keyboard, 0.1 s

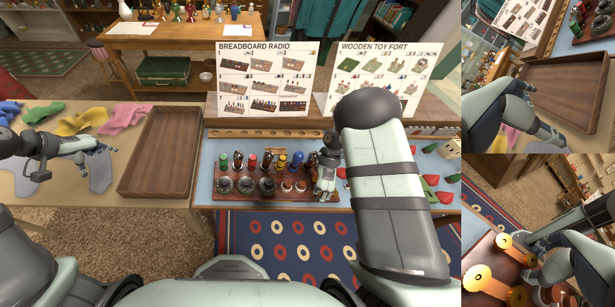R 320 582 261, 0 100 0, -20 0 -98, 33, tips 12 16 105, 20 62 105, 5 62 105, -9 34 55. L -373 421 282, 0 100 0, -52 0 -86, 61, tips 12 11 103, 13 -89 104, 5 -36 62, -9 -34 55. Base. Camera 1397, 0 80 59, 100 -1 0

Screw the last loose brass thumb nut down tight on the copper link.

R> r1 x6 thumb 0 3 0 index 0 -4 0 middle 0 -2 0
